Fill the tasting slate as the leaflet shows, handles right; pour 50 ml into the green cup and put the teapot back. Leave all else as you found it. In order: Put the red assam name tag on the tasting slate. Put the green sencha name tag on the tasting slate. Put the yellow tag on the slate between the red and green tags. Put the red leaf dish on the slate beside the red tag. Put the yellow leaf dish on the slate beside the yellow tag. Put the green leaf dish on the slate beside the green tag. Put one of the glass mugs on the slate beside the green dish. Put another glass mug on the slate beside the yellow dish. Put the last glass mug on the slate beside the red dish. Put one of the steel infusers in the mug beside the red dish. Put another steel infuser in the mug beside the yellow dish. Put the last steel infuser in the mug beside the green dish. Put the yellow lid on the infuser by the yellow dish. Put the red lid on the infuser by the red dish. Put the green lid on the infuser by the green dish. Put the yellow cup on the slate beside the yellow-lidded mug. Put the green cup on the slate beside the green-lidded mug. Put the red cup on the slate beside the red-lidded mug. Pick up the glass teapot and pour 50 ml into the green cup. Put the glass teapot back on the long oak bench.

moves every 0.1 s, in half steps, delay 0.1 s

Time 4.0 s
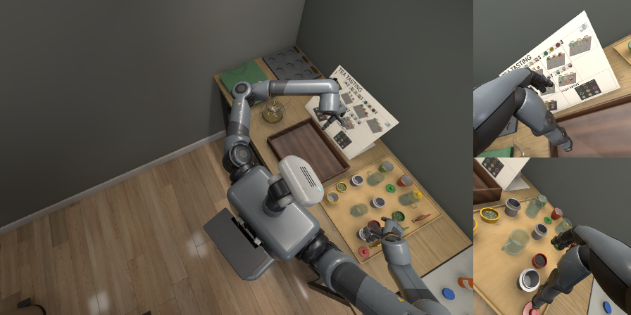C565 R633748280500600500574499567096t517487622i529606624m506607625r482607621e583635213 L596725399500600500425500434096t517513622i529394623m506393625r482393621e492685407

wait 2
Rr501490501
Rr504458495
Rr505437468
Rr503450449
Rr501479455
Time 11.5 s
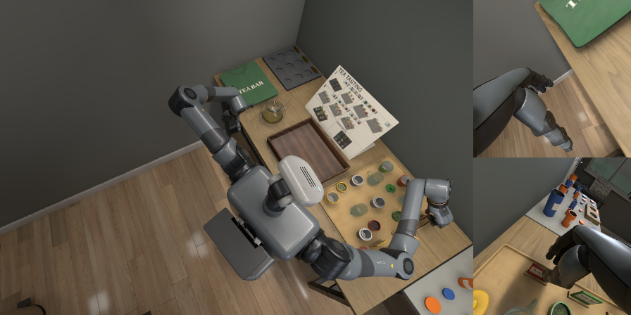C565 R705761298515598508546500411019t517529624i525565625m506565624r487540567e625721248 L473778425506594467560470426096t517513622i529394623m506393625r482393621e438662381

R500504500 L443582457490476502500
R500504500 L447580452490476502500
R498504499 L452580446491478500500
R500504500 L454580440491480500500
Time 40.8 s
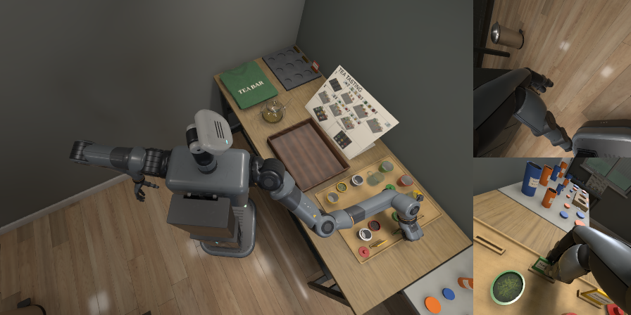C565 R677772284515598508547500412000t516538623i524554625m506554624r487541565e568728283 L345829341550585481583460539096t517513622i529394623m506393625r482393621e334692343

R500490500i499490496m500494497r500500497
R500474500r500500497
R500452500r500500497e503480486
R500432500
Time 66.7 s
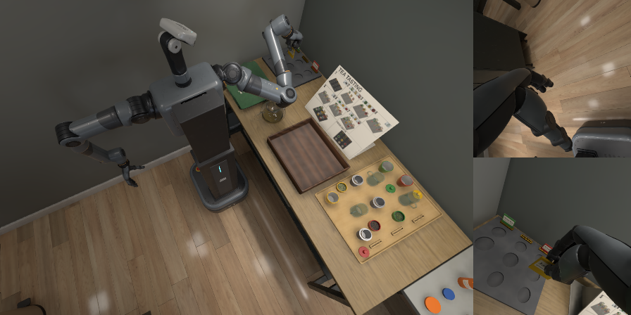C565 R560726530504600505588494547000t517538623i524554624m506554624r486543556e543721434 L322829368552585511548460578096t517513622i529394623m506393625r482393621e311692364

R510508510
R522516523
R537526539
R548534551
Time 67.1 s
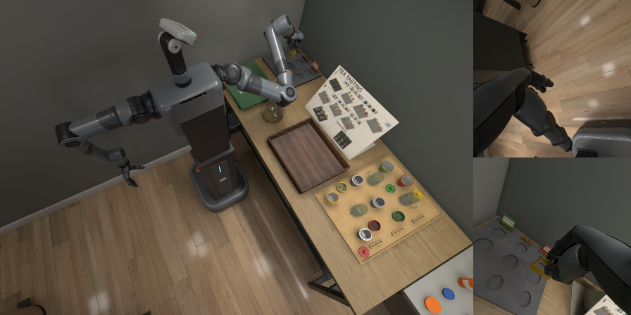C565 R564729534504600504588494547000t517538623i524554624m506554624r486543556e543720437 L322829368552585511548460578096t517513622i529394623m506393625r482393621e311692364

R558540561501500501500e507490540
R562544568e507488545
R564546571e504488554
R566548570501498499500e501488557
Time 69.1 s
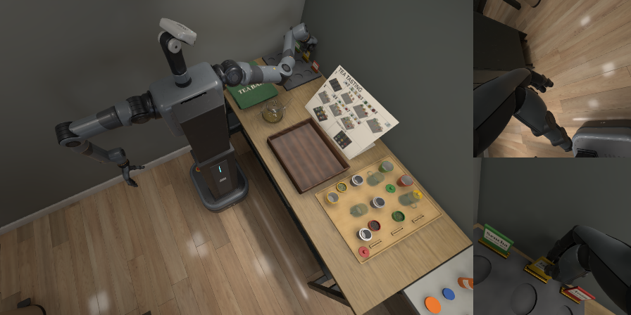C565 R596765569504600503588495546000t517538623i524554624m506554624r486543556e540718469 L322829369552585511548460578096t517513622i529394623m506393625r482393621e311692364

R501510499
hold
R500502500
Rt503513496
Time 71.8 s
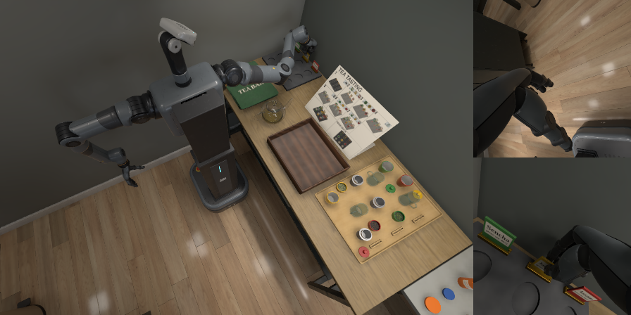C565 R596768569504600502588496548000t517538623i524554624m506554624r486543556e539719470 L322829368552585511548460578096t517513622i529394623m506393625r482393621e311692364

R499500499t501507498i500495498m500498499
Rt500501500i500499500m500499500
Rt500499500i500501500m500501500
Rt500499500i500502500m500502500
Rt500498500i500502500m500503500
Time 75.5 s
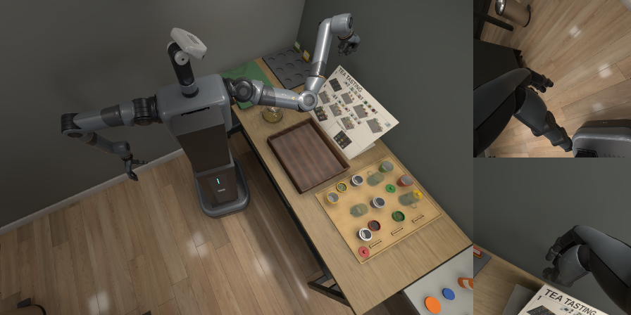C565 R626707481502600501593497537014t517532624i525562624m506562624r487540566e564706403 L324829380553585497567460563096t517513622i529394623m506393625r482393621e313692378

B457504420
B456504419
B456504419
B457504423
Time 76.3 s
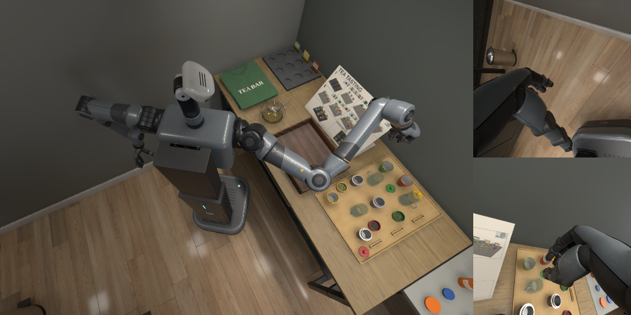C565 R650706355503600500600497492014t517532624i525562624m506562624r487540566e560707313 L334829398546585475588460527096t517513622i529394623m506393625r482393621e324692401

R500500504 B475502455
R500500508 B479501466
L500502502 B485501475
R500498506 L498502500 B492501486
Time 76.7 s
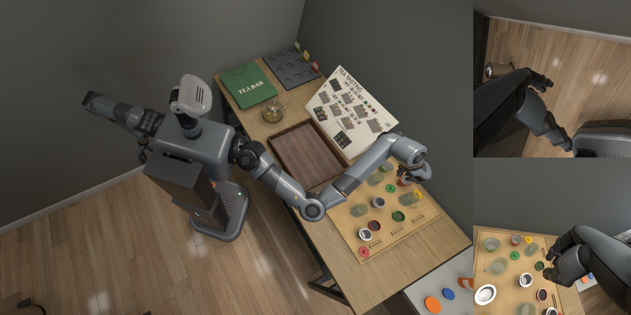C565 R647706323503600500598497481014t517532624i525562624m506562624r487540566e553707292 L338829401543585470590460517096t517513622i529394623m506393625r482393621e328692405

R500500508 L498500498
hold
hold
hold
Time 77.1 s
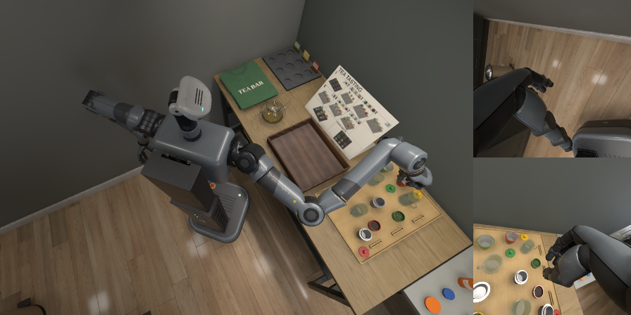C565 R647706323503600500598497480014t517532624i525562624m506562624r487540566e552707290 L338829401543585469590460517096t517513622i529394623m506393625r482393621e328692405

hold
L500500500
hold
hold
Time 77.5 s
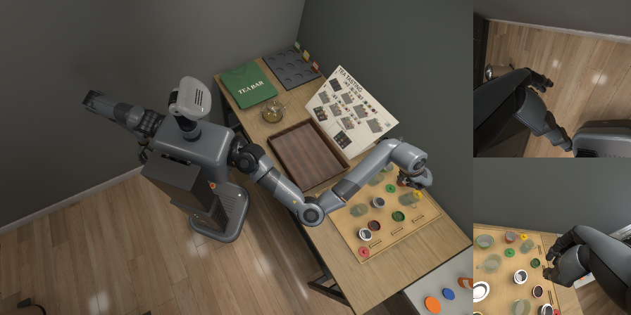C565 R647706322503600500598497480014t517532624i525562624m506562624r487540566e552707290 L338829401543585469590460517096t517513622i529394623m506393625r482393621e328692406

hold
hold
R500514490500498500500t500495500i500504500m500505500
R502532480500496500500t500490500i501510500m500510500
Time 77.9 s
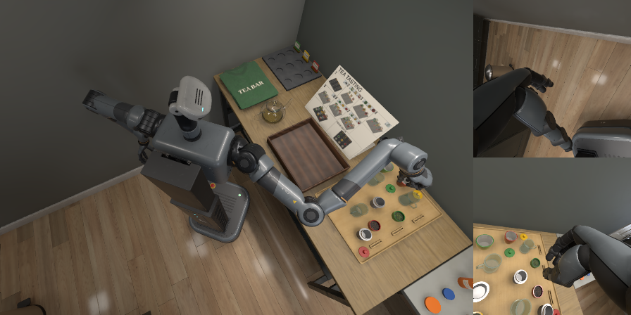C565 R647707321503600500598497481016t517531624i525563624m506563624r487540566e552707290 L338829401543585469590460517096t517513622i529394623m506393625r482393621e328692406

R503554468500492502500t500485500i501515500m500515500
R505570458500488502500t500483500i502517500m500517500
R505586450500486502500t500483500i501516500m500516500
R505592446500486500500t500489500i501510500e460536479
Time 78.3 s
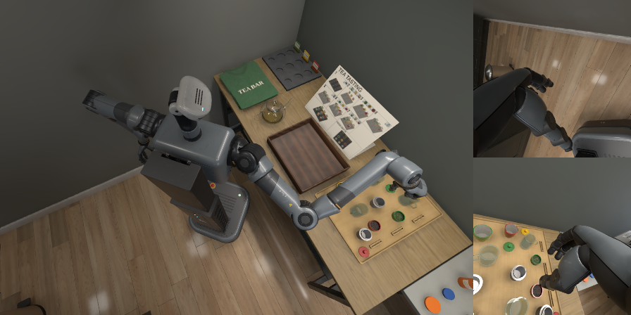C565 R648722313501600500599499488055t517512624i527583625m506583625r487540566e546714287 L338829401543585469590460517096t517513622i529394623m506393625r482393621e328692406

R505594444500486500500e460532481
R503594444500486502500e468530489
R503596446502486502500e472528493
R505594446502486500500
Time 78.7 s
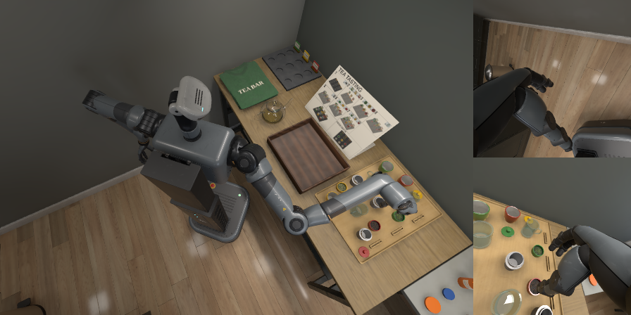C565 R649742301501600500600499499065t517506624i527587625m506588625r487540566e539720284 L338829401543585469590460517096t517513622i529394623m506393625r482393621e328692406

R505592448500486500500
R503588454500488500500
R501578466500492500500
R502566480500496500500
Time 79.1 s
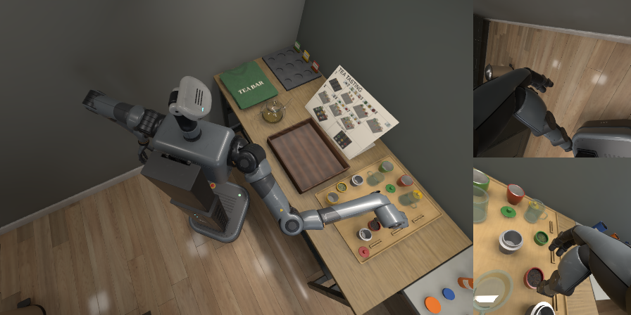C565 R650761292500600500600500508065t517506624i527587625m506588625r487540566e537725284 L338829401543585469590460517096t517513622i529394623m506393625r482393621e328692406

R502552490500498500500
R500538498
R498520500
R498506500
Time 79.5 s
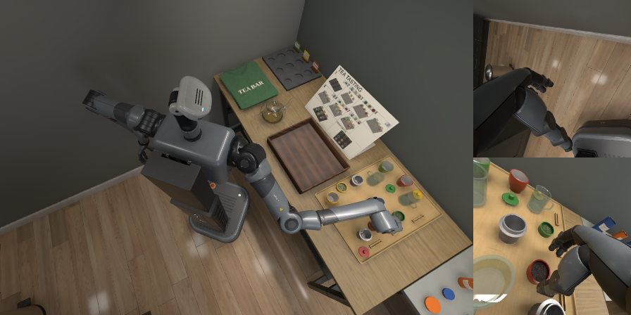C565 R650770290500600500600500509065t517506624i527587625m506588625r487540566e536727286 L338829401543585469590460517096t517513622i529394623m506393625r482393621e328692406

hold
hold
R502510500
R502522500
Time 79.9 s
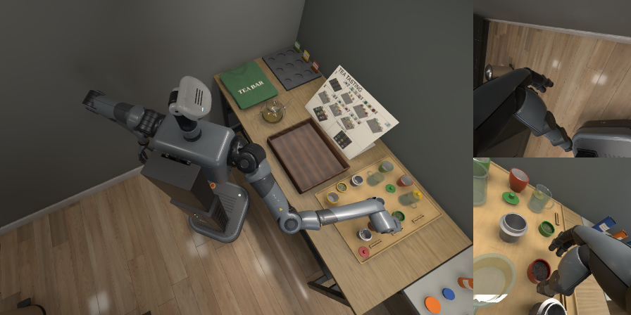C565 R650770290500600500600500509065t517506624i527587625m506588625r487540566e536727286 L338829401543585469590460517096t517513622i529394623m506393625r482393621e328692406

R500532500
R500536498
R500532498
R500524500
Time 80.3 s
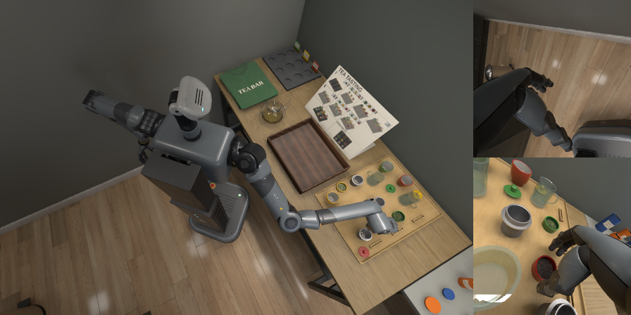C565 R651777290500600500600500508065t517506624i527587625m506588625r487540566e536730288 L338829401543585469590460517096t517513622i529394623m506393625r482393621e328692406

R500512502
hold
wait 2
Rt500505500i499494500m500495500
hold
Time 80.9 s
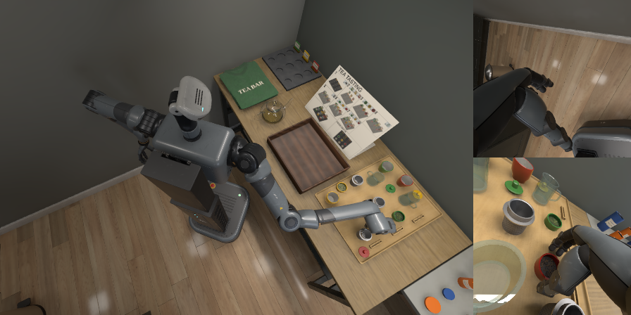C565 R651779290500600500600500508064t517506624i527587625m506587625r487540566e536730288 L338829401543585469590460517096t517513622i529394623m506393625r482393621e328692406

Rt500505500i499495500m500495500
Rt500504500i500495500m500495500
Rt500504500i500495500m500495500
Rt500504500i500495500m500495500
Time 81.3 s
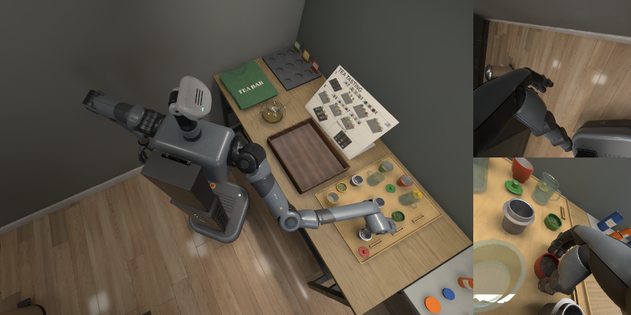C565 R651779290500600500600500508051t517512624i527579625m506580625r487540566e536730288 L338829401543585469590460517096t517513622i529394623m506393625r482393621e328692406

Rt500504500i500495500m500495500
Rt500499500i500501500m500495500
Rt500503500i500499500m500499500
Rt501510499i500496500m500497499r500500498
Rt501517498i499492499m500495498r500500497
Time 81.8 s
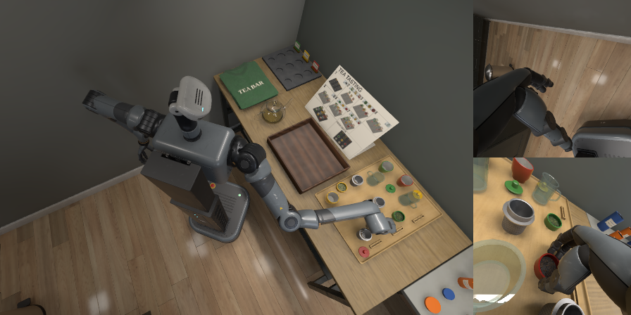C565 R651779290500600500600500508047t517513624i526577625m506577625r487540566e536730288 L338829401543585469590460517096t517513622i529394623m506393625r482393621e328692406

Rt501517498m500493498r500500497
Rt501517497i499490498m500491498r500500497
Rr500500497
Ri499491499r500500497
Rm500492498r500500497
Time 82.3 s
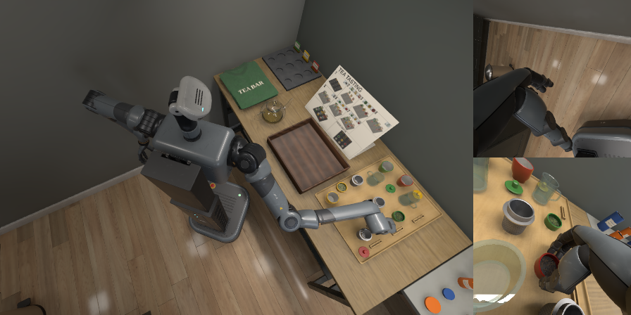C565 R651779290500600500600500508045t517515623i526576624m506576624r487540561e536730288 L338829401543585469590460517096t517513622i529394623m506393625r482393621e328692406

hold
R500490500r500501498
R500474500
R500450500
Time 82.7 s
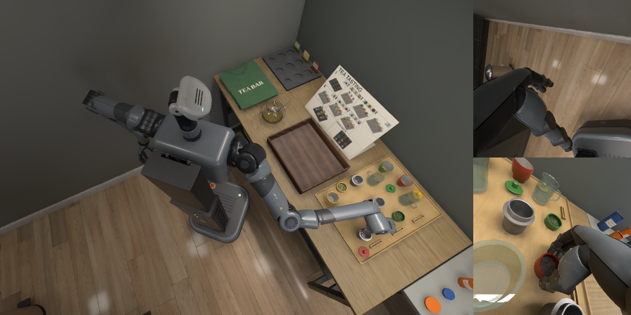C565 R650778290500600500600500508045t517515623i526576625m506576624r487541558e536729287 L338829401543585469590460517096t517513622i529394623m506393625r482393621e328692406

R502428500500498500500r500501499
R494418508500494500500
R482418522500488500500
R469432541500480502500
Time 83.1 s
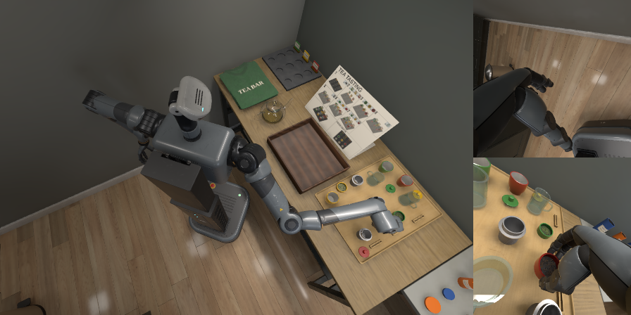C565 R650763291501600500599499512045t517515623i526576625m506576624r487542557e535725284 L338829401543585469590460517096t517513622i529394623m506393625r482393621e328692406

R455452559500470502500
R445470569500464500500
R441476571502462500500e468498481
R439478571502462502500
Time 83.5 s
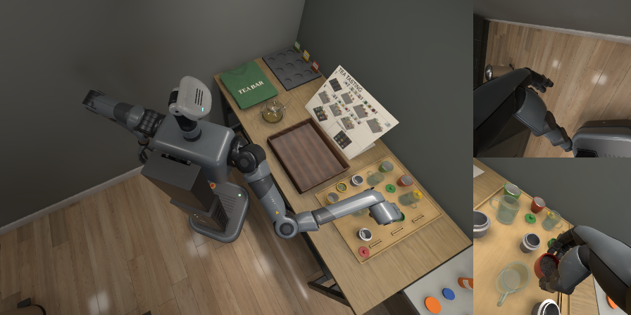C565 R639753304501600499594499533045t517515623i526576625m506576624r487542557e529724279 L338829401543585469590460517096t517513622i529394623m506393625r482393621e328692406

R441478573502462502500
R441478573502462502500
R441478573502462502500
R441478573500462502500
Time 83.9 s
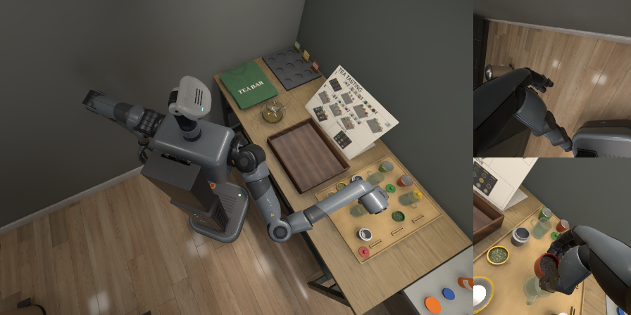C565 R626748319501600500582499558045t517515623i526576625m506576624r487542557e525724277 L338829401543585469590460517096t517513622i529394623m506393625r482393621e328692406

R441478573500462502500
R445480569502464502500
R451482563502466502500
R461486551502472502500
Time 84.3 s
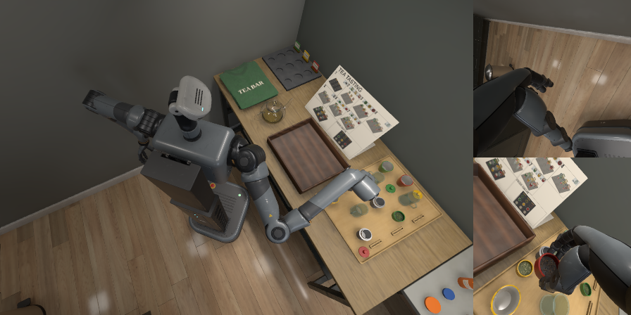C565 R614743334501600500563499578045t517515623i526576625m506576624r487542557e524724277 L338829401543585469590460517096t517513622i529394623m506393625r482393621e328692406

R473490536502480502500
R484494520
R492498508500496502500
hold
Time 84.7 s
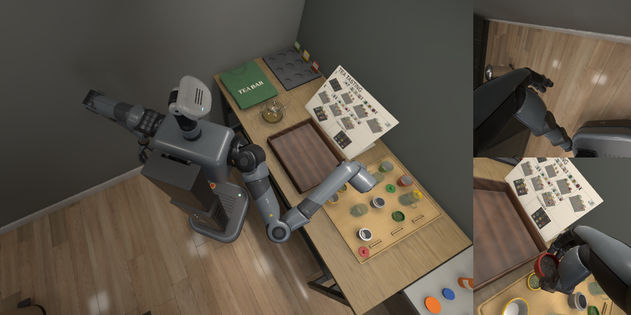C565 R609741341501600500553499585045t517515623i526576625m506576624r487542557e525724277 L338829401543585469590460517096t517513622i529394623m506393625r482393621e328692406

R500500500
hold
B502500503
B506500511
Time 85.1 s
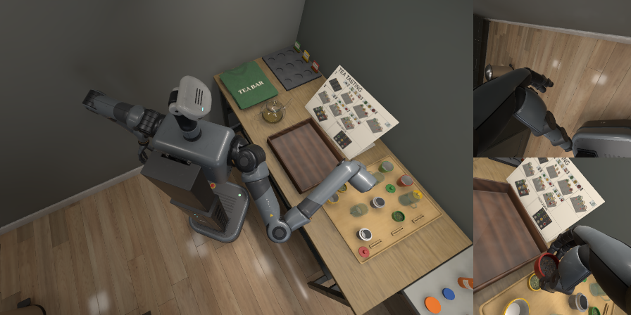C565 R609741341500600500553500585045t517515623i526576625m506576624r487542557e525724278 L338829401543585469590460517096t517513622i529394623m506393625r482393621e328692406

B513500523
R500500506 B521501533
L500502502 B527501540
R501500508 B532501545
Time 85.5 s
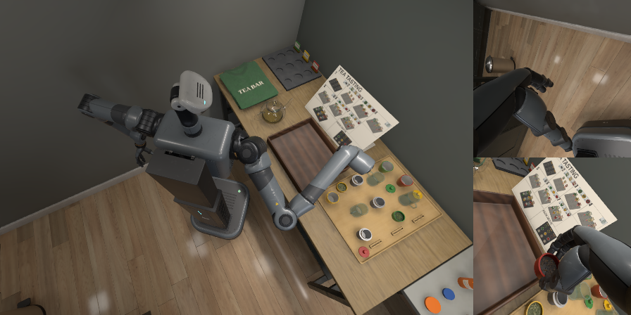C565 R610741369500600501542500591045t517515623i526576625m506576624r487542557e534724296 L334829396546585475588460527096t517513622i529394623m506393625r482393621e323692400

B536501552
R500498502 B540501561
L498500500 B543501568
L498500500 B544502572
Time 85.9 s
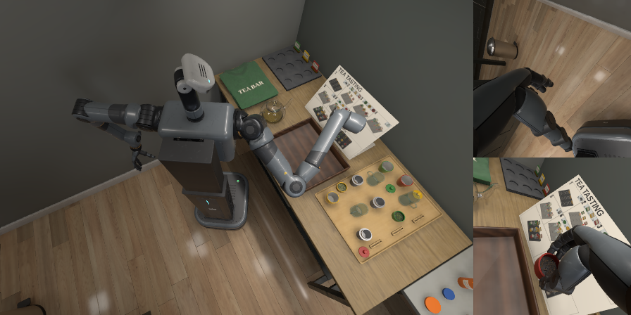C565 R605741418500600500524500597045t517515623i526576625m506576624r487542557e545724331 L329829391550585484581460544096t517513622i529394623m506393625r482393621e318692393

R497500503 B544502575
B543502573
B541501569
B538501565
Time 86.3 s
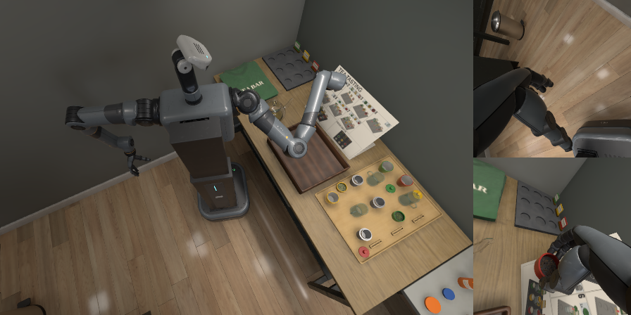C565 R587741471500600500502500600045t517515623i526576625m506576624r487542557e548724373 L324829383553585496569460561096t517513622i529394623m506393625r482393621e313692382

B534501560
L500500500 B529501552
R501498496 B523500541
B516500529
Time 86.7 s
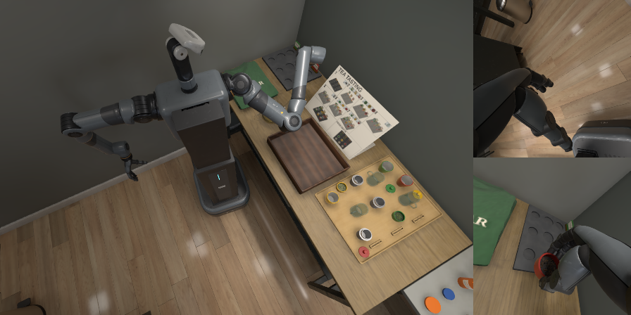C565 R568741505500600500486500599045t517515623i526576625m506576624r487542557e545724402 L322829377553585504559460571096t517513622i529394623m506393625r482393621e312692374

R504498495503500500500 B509500518
R504500495 L501500498
R505500494 L500500500
hold
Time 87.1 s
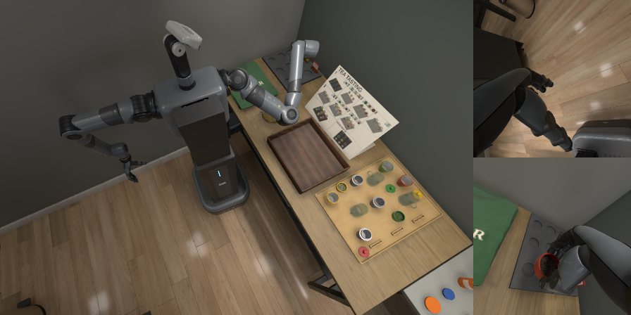C565 R565741510500600501483499599045t517515623i526576625m506576624r487542557e544724407 L322829376553585505557460572096t517513622i529394623m506393625r482393621e311692373

hold
hold
hold
hold
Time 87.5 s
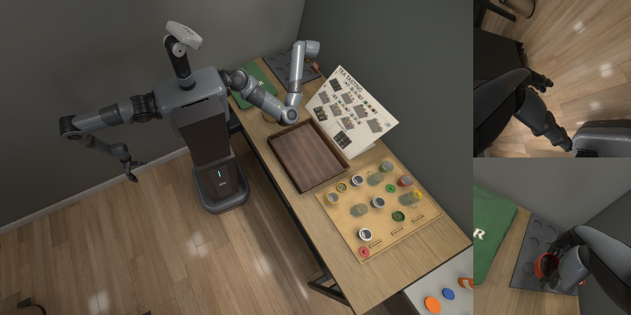C565 R565741511500600501483499599045t517515623i526576625m506576624r487542557e544724407 L322829376553585505556460572096t517513622i529394623m506393625r482393621e311692373

hold
hold
hold
R512508510500498500500
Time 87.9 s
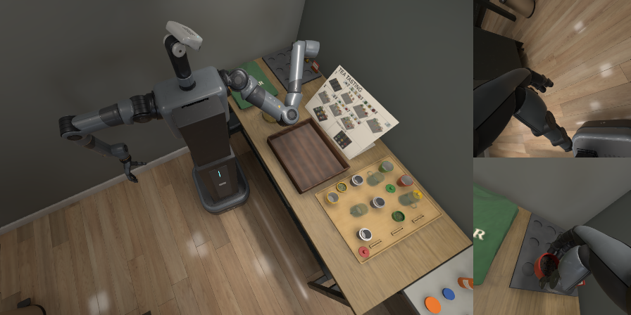C565 R564741511500600501483499599045t517515623i526576625m506576624r487542557e544724407 L322829375553585506556460572096t517513622i529394623m506393625r482393621e312692372

R526518522500496500500
R541530535500494500500
R554540544500490500500
R565548553500488503500
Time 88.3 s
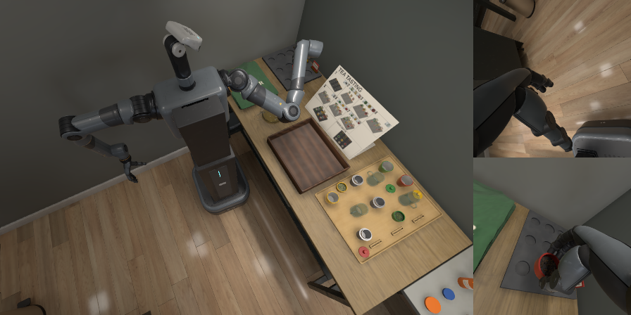C565 R573747518500600501478499598045t517515623i526576625m506576624r487542557e547724415 L322829375553585506556460572096t517513622i529394623m506393625r482393621e312692372

R570552560500488503500
R573552563500488500500
R571552561501488498500
R564552555501490498500
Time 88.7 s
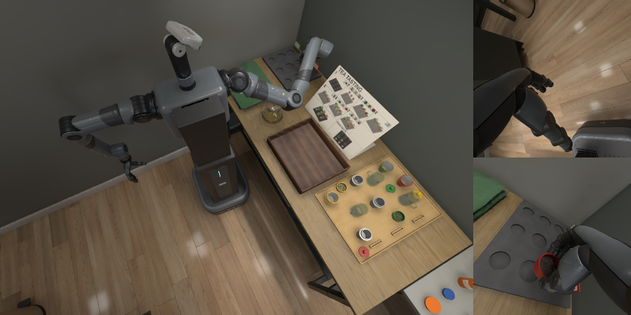C565 R588758531498600500469499595045t517515623i526576625m506576624r487542557e551722434 L322829375553585506556460572096t517513622i529394623m506393625r482393621e312692372

R554552544501492498500
R538550530501494498500
R520548517
R508542507
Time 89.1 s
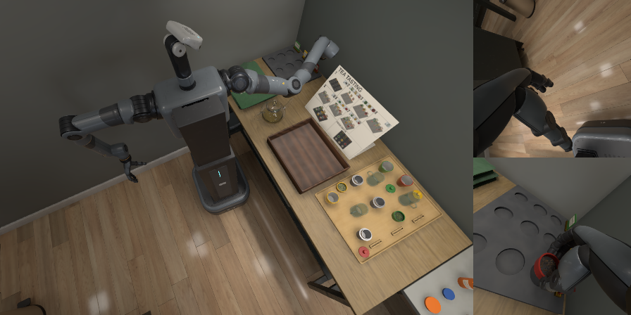C565 R596769538498600500465499594045t517515623i526576625m506576624r487542557e550720450 L322829375553585506556460572096t517513622i529394623m506393625r482393621e312692372

R503534503
R500520500
hold
hold
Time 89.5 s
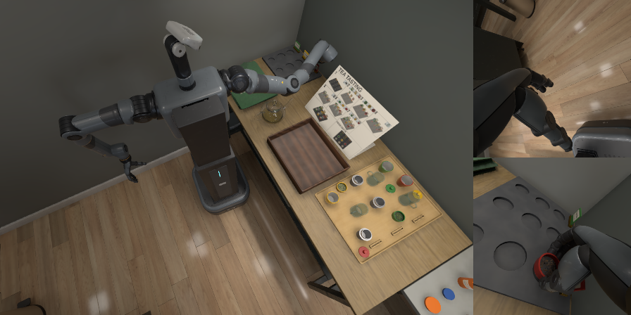C565 R597774538498600501465499594045t517515623i526576625m506576624r487542557e549721451 L322829375553585506556460572096t517513622i529394623m506393625r482393621e312692372

hold
R503506500501500498500
R506512500
R503516500501500498500
R502516501
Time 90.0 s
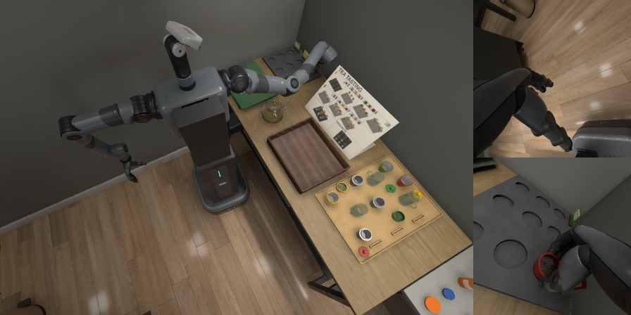C565 R598776538499600501465499594045t517515623i526576625m506576624r487542557e548722452 L322829375553585506556460572096t517513622i529394623m506393625r482393621e312692372

R500510500
hold
hold
hold
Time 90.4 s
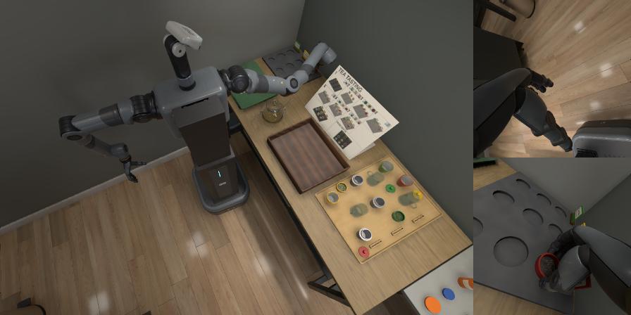C565 R598778538500600502465498594045t517515623i526576625m506576624r487542557e548722452 L322829375553585506556460572096t517513622i529394623m506393625r482393621e312692372

hold
hold
Rt502511499i500494499m500495499
R500500500500498500500t500503500i500499500m500499500
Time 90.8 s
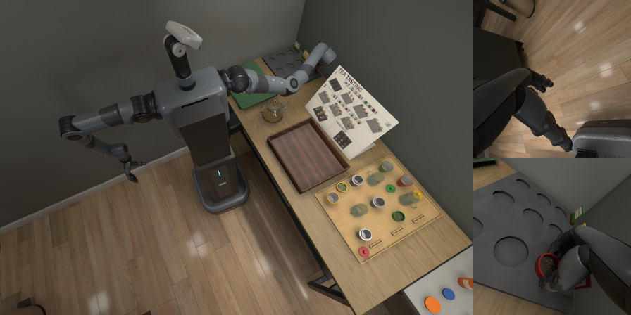C565 R598778538500600502465498594045t517515623i526576625m506576624r487542557e548722452 L322829375553585506556460572096t517513622i529394623m506393625r482393621e312692372

Rt500499500i500501500m500501500
R499500502500500500500t500499500i500501500m500501500
Rt500499500i500502500m500502500
R500498500t500498500i500503500m500503500
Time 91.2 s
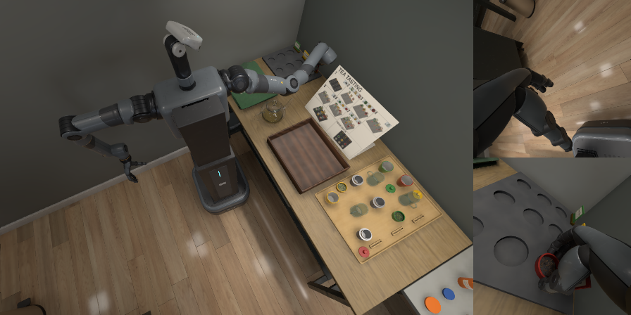C565 R598778538500600502465498594048t517512624i526578625m506577625r487542557e548722452 L322829375553585506556460572096t517513622i529394623m506393625r482393621e312692372

R500482500t500494500i501507500m500509500r500499502
R500462500500502500500t500493500i501509500m500510500r500499505
R497438495500506500500t500495500m500507500r500498506
R492424488500510500500t500498500i500503500r500499506
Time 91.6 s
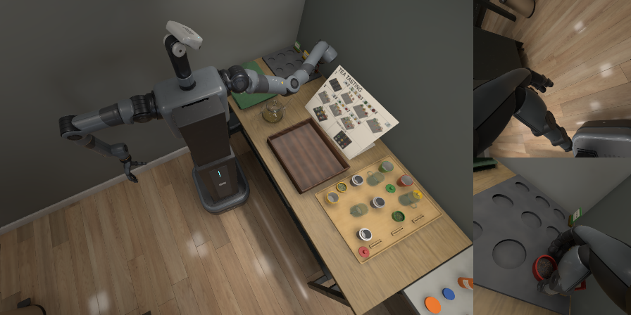C565 R597772538500600502466498594063t517506624i527586625m506586625r487541561e550721449 L322829375553585506556460572096t517513622i529394623m506393625r482393621e312692372

R483416477500520500500r500500504e514488428
R473418467500532500500r500500503e510494411
R467422459500538500500t500501500
R466426457500538500500
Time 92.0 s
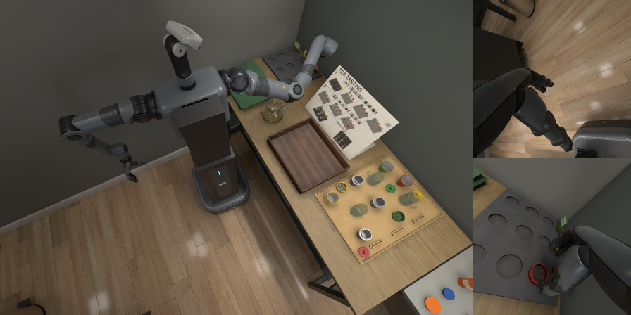C565 R593755532500600502483498599066t517505624i527588625m506588625r487540566e552720432 L322829375553585506556460572096t517513622i529394623m506393625r482393621e311692372

R466428457500538500500
R467430459499538502500
R467430459499538502500
R467430459499538502500
